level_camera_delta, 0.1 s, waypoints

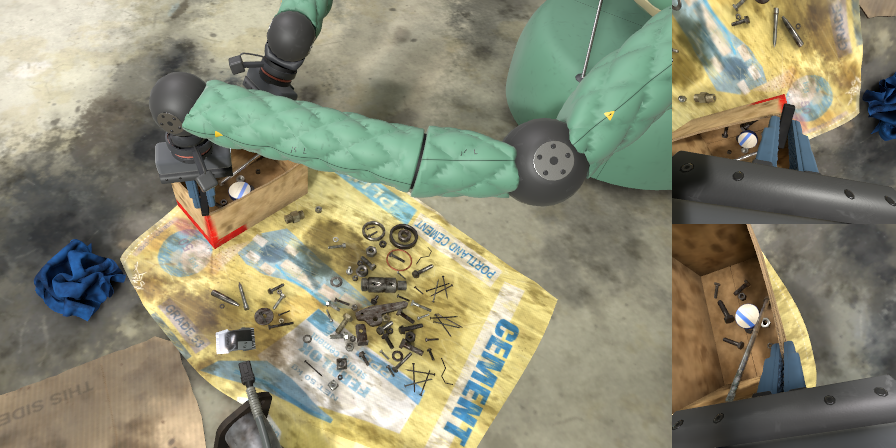R -137 797 825, -38 88 -28, -59 1 81, 3. L -197 741 600, 0 100 -1, -98 -1 -19, 13. Camera 889, 3 80 60, 100 -4 0

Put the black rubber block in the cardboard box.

R500501500502501500497 L536507591501499500487
